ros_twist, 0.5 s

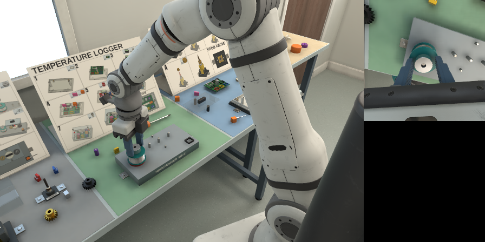R 463 250 86, 0 0 -100, 69 -73 0, 41. Camera -158 328 644, 75 -28 -60, -36 -93 -1

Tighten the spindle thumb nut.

twist: {linear: {x: -0.001, y: 0.000, z: -0.001}, angular: {x: 0.00, y: 0.00, z: 1.14}}
gripper: {position: 0.041}
